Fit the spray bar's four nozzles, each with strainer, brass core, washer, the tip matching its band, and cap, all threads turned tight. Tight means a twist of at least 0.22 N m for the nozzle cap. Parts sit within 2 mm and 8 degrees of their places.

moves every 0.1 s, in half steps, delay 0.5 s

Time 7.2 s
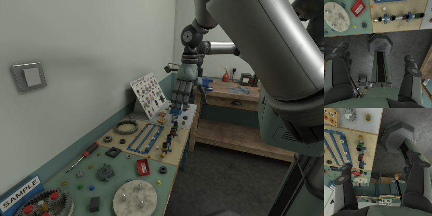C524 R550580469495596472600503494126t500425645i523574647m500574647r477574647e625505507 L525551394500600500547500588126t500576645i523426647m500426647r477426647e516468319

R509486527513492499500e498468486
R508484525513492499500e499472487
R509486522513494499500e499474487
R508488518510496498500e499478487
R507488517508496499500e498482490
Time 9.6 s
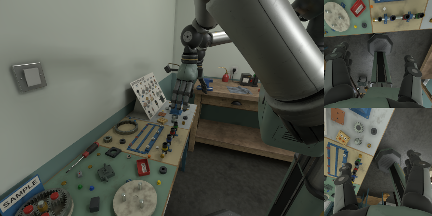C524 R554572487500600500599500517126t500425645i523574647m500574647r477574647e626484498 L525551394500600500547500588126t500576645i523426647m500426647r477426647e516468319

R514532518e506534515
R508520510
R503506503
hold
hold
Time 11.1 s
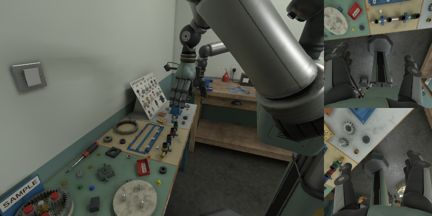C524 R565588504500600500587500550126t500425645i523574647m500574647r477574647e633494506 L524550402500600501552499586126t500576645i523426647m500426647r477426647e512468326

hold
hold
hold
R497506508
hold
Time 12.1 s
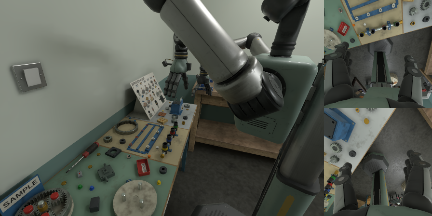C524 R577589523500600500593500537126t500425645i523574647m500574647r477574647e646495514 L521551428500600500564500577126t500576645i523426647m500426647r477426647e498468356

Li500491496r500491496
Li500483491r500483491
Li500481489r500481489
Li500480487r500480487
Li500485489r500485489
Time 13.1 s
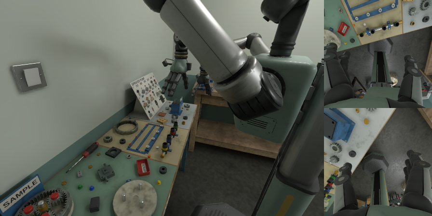C524 R577589523500600500593500537126t500425645i523574647m500574647r477574647e646495514 L521550428500600500564500577126t500576645i523404634m500426647r477404634e498468356

L485526489500458500500t500490500m500510500e492506497
L479534487500446500500t500489500m500510500
L475540487501440502500t500490500m500511500
L475540487501438502500t500492500m500511500
L475540487500436500500t500494500m500511500
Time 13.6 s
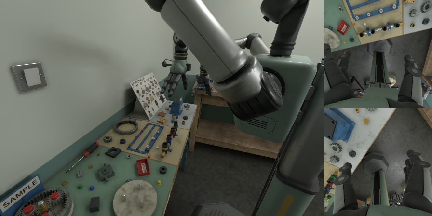C524 R577589523500600500593500537126t500425645i523574647m500574647r477574647e646495514 L520552428500600500558500581126t500574645i523397629m500428647r477397629e499468355

L477542486500434500500t500495500m500511500e486518497
L477542486501434502500t500494499m500511500e494508496
L475540487501436502500t500493499m500511500e488516496
L476542488500436500500t500492499m500511500e480526499
L476542488500436500500t500491500m500512500
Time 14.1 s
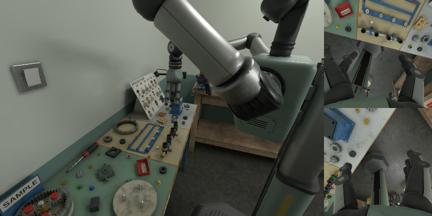C524 R577589523500600500593500537126t500425645i523574647m500574647r477574647e646494514 L514562425500600500509500600098t500560646i523397629m500444647r477397629e494473354

L475542487501436502500t500491500m500512500
L475542487501434502500t500491500m500512500
L477540486500436500500t500491500m500512500
L477540486500434500500t500491500m500507500e483530496
L475542487501434502500t500490500m500506500e486528497
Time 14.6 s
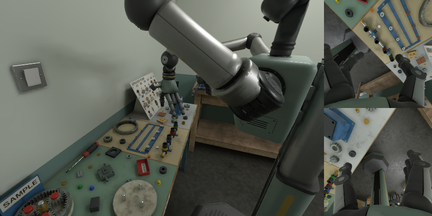C524 R577589523500600500593500537126t500425645i523574647m500574647r477574647e647495514 L507574422500600500449500586074t500552645i523397629m500460647r477397629e489478353

L476540488501436502500t500489500m500504500
L476540488500436500500t500488500
L475542487500436500500t500488500
L477542486501436502500t500497499i500501501m500507498r500501501
L477540486501436502500t500489497i500504504m500519493r500504504e487530495
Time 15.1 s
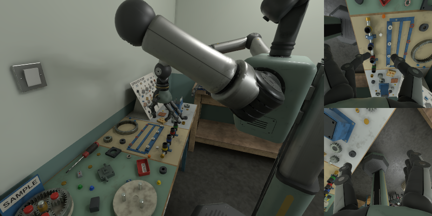C524 R577589523500600500593500537126t500425645i523574647m500574647r477574647e647495514 L500586419500600500408500540047t500540645i523397629m500475647r477397629e484487352

L478540488500436500500t500498500i500500501m500499500r500500501e488530496
L476542488500436500500t500498500m500499501e488532496
L476542488501436502500t500499501m500490503e489534494
L478540488501436502500i500498498r500498498
L478540489501436502500m500496501
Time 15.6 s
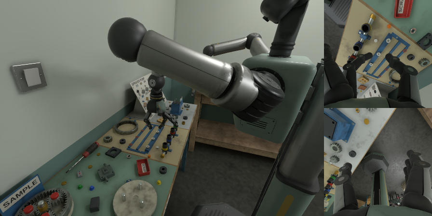C524 R577589523500600500593500537126t500425645i523574647m500574647r477574647e647495514 L493598417500600500402500480029t500527645i523398629m500481646r477398629e479496350

L481540491501440502500
L486536493500448500500
L491530493500458500500
L496520495503472501500
L501512497503484501500
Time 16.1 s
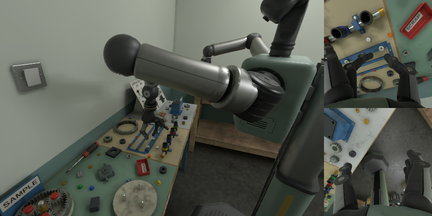C524 R577589523500600500593500537126t500425645i523574647m500574647r477574647e647495514 L486609414500600499432500427025t500523645i523399631m500480646r477399631e476505348

L501504497500492500500
hold
hold
hold
hold
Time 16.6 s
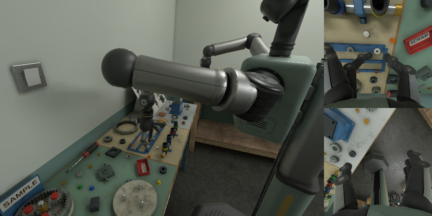C524 R577589523500600500593500537126t500425645i523574647m500574647r477574647e647495514 L483618413500600500465500406026t500523645i523399631m500479647r477399631e474513347

hold
hold
L503496497
hold
L501498497
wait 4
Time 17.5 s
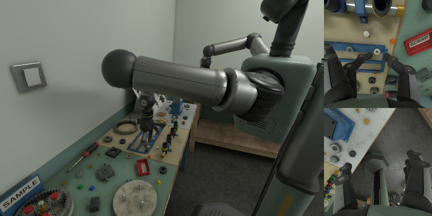C524 R577589523500600500593500537126t500425645i523574647m500574647r477574647e647495514 L483618413500600500467500405026t500523645i523399631m500479647r477399631e474513347

hold
L503506501
L502514504
L502518504
L503520501
L502518499
L501512497
L501506497
hold
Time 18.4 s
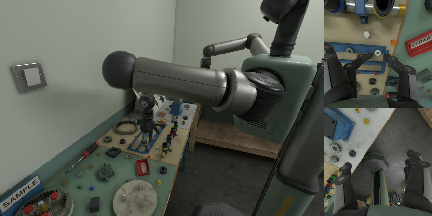C524 R577589523500600500593500537126t500425645i523574647m500574647r477574647e647495514 L484620413500600500467500405026t500523645i523399631m500479647r477399631e474514348

hold
hold
hold
Lt500497500i500498498m500504500r500498498
Lt500495500m500505500
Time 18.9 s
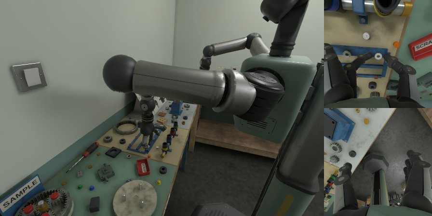C524 R577589523500600500593500537126t500425645i523574647m500574647r477574647e647495514 L484624413500600500467500405026t500523645i523399631m500479647r477399631e474517349

Lm500505500
Lt500495500i500498498m500506500r500498498
Lt500495500m500505500
Lt500498500m500506500
Li500499499m500504498r500499499
Lt500499499i500500499r500500499
Li500501500r500501500
Lm500502499
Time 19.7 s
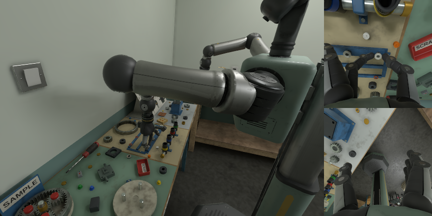C524 R577589523500600500593500537126t500425645i523574647m500574647r477574647e647495514 L484624413500600500467500405016t500518645i523400631m500484647r477400631e474517349

hold
hold
L501486497t500498499i500497497r500497497
L501472497
L511458495498494496500
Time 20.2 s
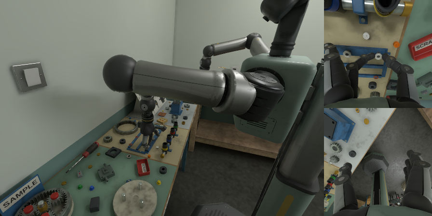C524 R577589523500600500593500537126t500425645i523574647m500574647r477574647e647495514 L484624413500600500467500405015t500519645i523403634m500486646r477403634e474517349

L524446490497488493500
L548438480496480486500
L571436468496474480500e504478468
L575446467496474480500e503482466
L566460471497480482500
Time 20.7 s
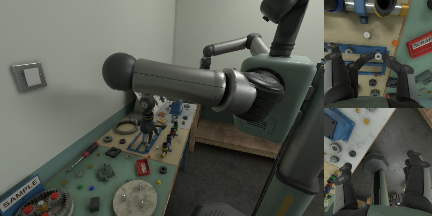C524 R577589523500600500593500537126t500425645i523574647m500574647r477574647e647495514 L484620413501600500468500405015t500518645i523406636m500485647r477406636e474515348

L546484481496486486500
L527502491499490492500
L511508495
hold
L501500497499500498500
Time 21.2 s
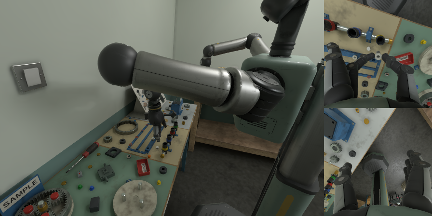C524 R577589522500600500593500537126t500425645i523574647m500574647r477574647e647495514 L500605407515599498487500401015t500518645i523406637m500485647r477406637e475510341

hold
L502498499
hold
hold
hold
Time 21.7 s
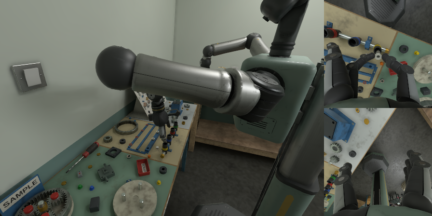C524 R577589523500600500593500537126t500425645i523574647m500574647r477574647e646495514 L505605405520598498493500400015t500518645i523406637m500485647r477406637e475511337

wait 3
L501502497
L502504499
L502508499
L502508499499500498500
L504508498
L504508498
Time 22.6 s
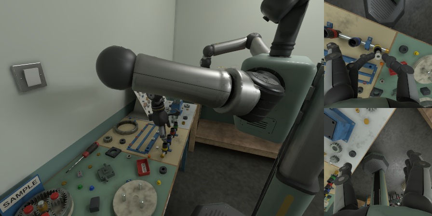C524 R577589523500600500593500537126t500425645i523574647m500574647r477574647e647495514 L505604405521598498493500400015t500518645i523406637m500485647r477406637e475511338

L501508497
L501508497
L501508497
L501508497
L500508500
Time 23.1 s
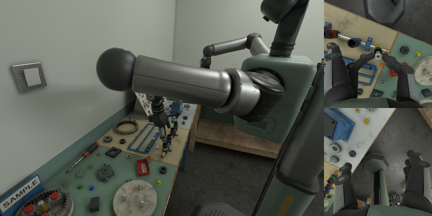C524 R577589523500600500593500537126t500425645i523574647m500574647r477574647e647495514 L505607406522598498493499400015t500518645i523406637m500485647r477406637e474512339

hold
L501502497
L503502497
L501504497
hold
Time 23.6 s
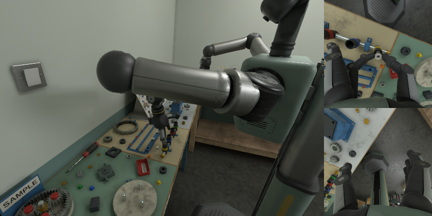C524 R577589523500600500593500537126t500425645i523574647m500574647r477574647e647495514 L505609406522598498493499400015t500518645i523406637m500485647r477406637e474514339

L502502499
L502502499
L501502497
hold
hold
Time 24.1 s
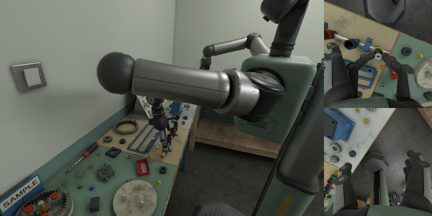C524 R577589523500600500593500537126t500425645i523574647m500574647r477574647e647495514 L505610406522598498493499400015t500518645i523406637m500485647r477406637e474514339

hold
L503500497501500508500
L506498498501500517500
L507498497502500521500
L508498499502500521500
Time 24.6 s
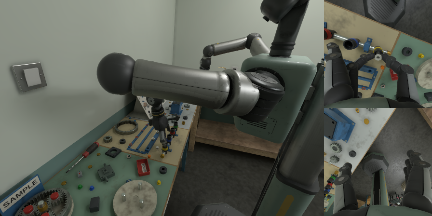C524 R577589523500600500593500537126t500425645i523574647m500574647r477574647e647495514 L505611406522598498493499400015t500518644i523406637m500485647r477406637e474515340

L506498498501500519500
L506498498502500514500t500499500i500496497r500496497
L504500498501500508500i500499499m500501500r500499499
Lt500501500i500499500m500499500r500499500
Li500501501r500501501
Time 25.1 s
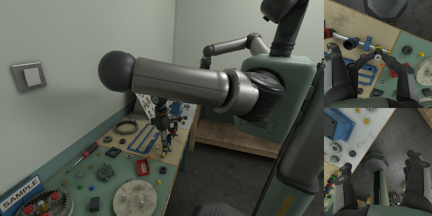C524 R577589523500600500593500537126t500425645i523574647m500574647r477574647e647495514 L506611406512599499493499400015t500518644i523406637m500485647r477406637e474514342

L501498497t500502500i500502501m500498500r500502501
Lt500502500i500501501m500498500r500501501
Lt500504500m500496500
Lt500503500i500495496m500495500r500495496
Li500494495m500496500r500494495
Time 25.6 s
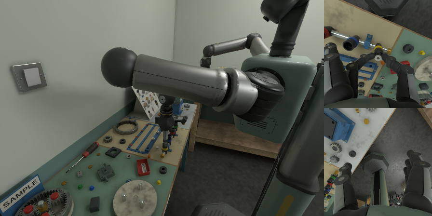C524 R577589523500600500593500537126t500425645i523574647m500574647r477574647e647495514 L506611406501600499493500400014t500518644i523405636m500486647r477405636e474512346

Li500493494r500493494
hold
Li500496497r500496497
hold
hold
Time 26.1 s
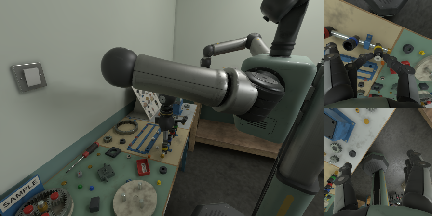C524 R577589523500600500593500537126t500425645i523574647m500574647r477574647e647495514 L507611406501600499493499400022t500521644i523405636m500482647r477405636e474512346

L501486497t500502500m500499500e503484501
L501474497499502498500i500499499r500499499e506466500
L497480499499512487500i500498498r500498498e506472489
L492494501497522473500e501496480
L488500503495528467500e498508490
L489504500494526470500e499510507
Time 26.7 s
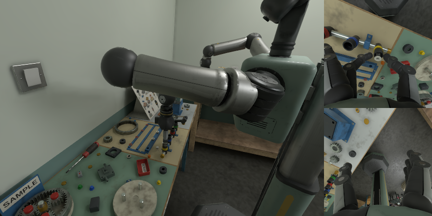C524 R577589523500600500593500537126t500425645i523574647m500574647r477574647e647495514 L506611406501600499493499400025t500522644i523398630m500479647r477398630e474512346

L494502500496516480500
L500498500
hold
hold
hold
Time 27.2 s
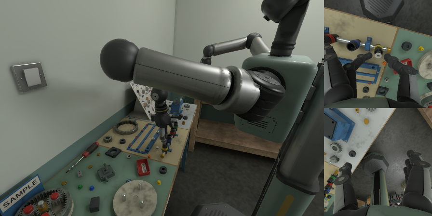C524 R577589522500600500593500537126t500425645i523574647m500574647r477574647e647495514 L505608406517598496479499402027t500524645i523399631m500479647r477399631e475508343

hold
hold
hold
hold
L499504498
